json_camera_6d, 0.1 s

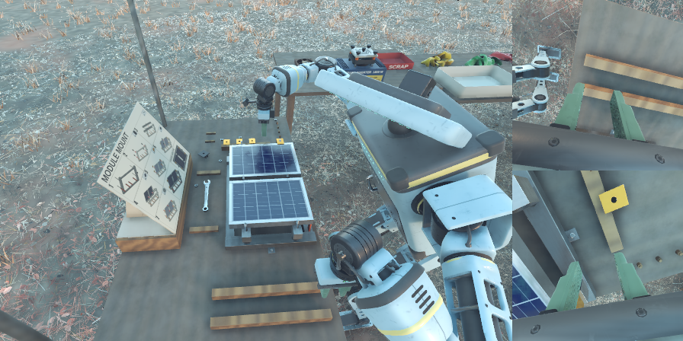R 38 -184 1249, 2 73 68, 8 -68 73, 42. L 184 288 648, -1 73 69, -100 5 -7, 34. Base. Camera 1643, 0 -73 -69
{"right": {"position": [0.038, -0.184, 1.249], "rotation": [-0.997, -0.036, 0.071, 0.077, -0.682, 0.727], "gripper": 0.042}, "left": {"position": [0.184, 0.288, 0.648], "rotation": [0.087, 0.685, -0.723, -0.996, 0.054, -0.068], "gripper": 0.034}, "base": [0.000, 0.000, 0.000]}

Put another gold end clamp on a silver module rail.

{"right": {"position": [0.031, -0.185, 1.257], "rotation": [-0.973, -0.149, 0.178, 0.232, -0.665, 0.710], "gripper": 0.042}, "left": {"position": [0.184, 0.288, 0.648], "rotation": [0.088, 0.684, -0.725, -0.996, 0.055, -0.069], "gripper": 0.034}, "base": [0.000, 0.000, 0.000]}
